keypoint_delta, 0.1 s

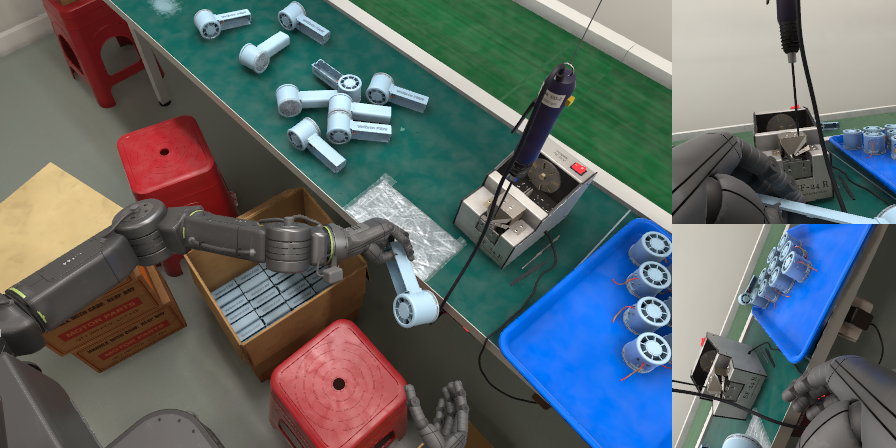R 144 748 181, -15 -9 98, 85 49 17, 75, tips 13 -5 104, 17 83 105, 3 83 105, -11 84 102, -24 84 88. L 114 756 397, 68 70 -22, -60 36 -71, 0, tips 10 -47 95, 21 -49 105, 6 -50 107, -9 -36 47, -18 -35 43. Camera 870, 0 85 52, 100 0 0

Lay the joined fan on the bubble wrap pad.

R501501487497498500504502501t500500500i500500500m500500499r500500500l500500500 L472522524533479552523475556t510475478i493527483m498528479r500501501l501501501
